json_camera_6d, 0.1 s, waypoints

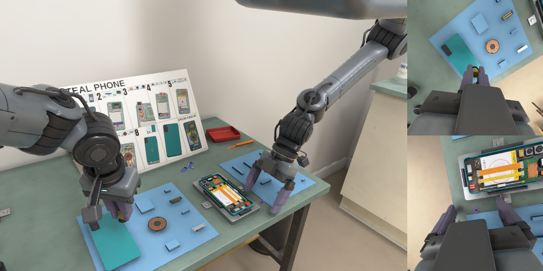R 158 170 759, -39 90 20, -57 -40 71, 94. L -171 159 581, 1 73 68, 98 12 -14, 14. Base. Camera 521, 4 -88 -47
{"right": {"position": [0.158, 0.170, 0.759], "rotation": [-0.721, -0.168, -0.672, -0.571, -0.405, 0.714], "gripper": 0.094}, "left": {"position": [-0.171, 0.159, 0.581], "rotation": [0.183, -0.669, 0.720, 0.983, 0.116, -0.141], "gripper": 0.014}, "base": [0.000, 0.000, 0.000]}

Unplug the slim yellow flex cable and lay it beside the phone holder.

{"right": {"position": [0.149, 0.153, 0.750], "rotation": [-0.723, -0.164, -0.671, -0.570, -0.406, 0.714], "gripper": 0.094}, "left": {"position": [-0.171, 0.158, 0.581], "rotation": [0.184, -0.669, 0.720, 0.983, 0.123, -0.137], "gripper": 0.000}, "base": [0.000, 0.000, 0.000]}
